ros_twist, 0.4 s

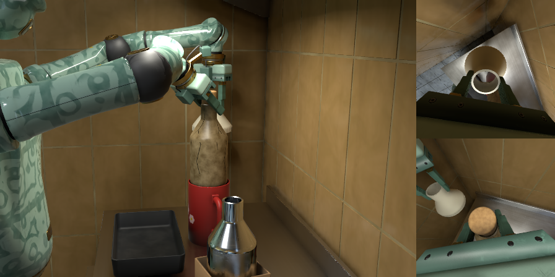R 556 150 360, 64 36 -67, 49 -87 0, 42. L 593 332 345, 0 0 -100, 71 -71 0, 53. Base. Camera 303 -997 534, 20 96 -21, 98 -20 1

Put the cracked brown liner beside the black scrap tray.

right_twist: {linear: {x: -0.095, y: -0.016, z: 0.145}, angular: {x: 0.01, y: 0.01, z: 0.27}}
right_gripper: {position: 0.033}
left_twist: {linear: {x: 0.000, y: 0.000, z: 0.000}, angular: {x: 0.00, y: 0.00, z: 0.00}}
left_gripper: {position: 0.043}
cmd_vel: {linear: {x: 0.000, y: 0.000}, angular: {z: 0.000}}
